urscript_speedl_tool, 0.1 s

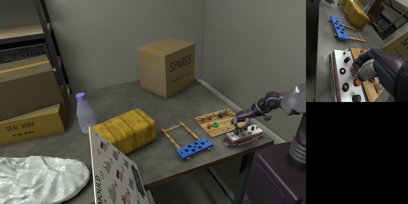R 375 685 830, -7 100 -2, -91 -6 41, 6, tips 11 29 103, 21 51 106, 5 45 105, -9 36 47, -18 35 43. Base. Camera 741, -4 52 85, 100 7 0

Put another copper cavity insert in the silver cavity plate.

speedl(in_tool([0.000, 0.000, 0.000, 0.00, 0.00, 0.00]), a=5)
rq_move(255)
set_thumb([-0.030, -0.070, 0.020])
set_index([0.020, 0.070, 0.020])
set_middle([0.000, 0.000, 0.000])
set_ring([0.000, 0.000, 0.000])
set_little([0.000, 0.000, 0.000])
set_base([0.000, 0.000, 0.00])
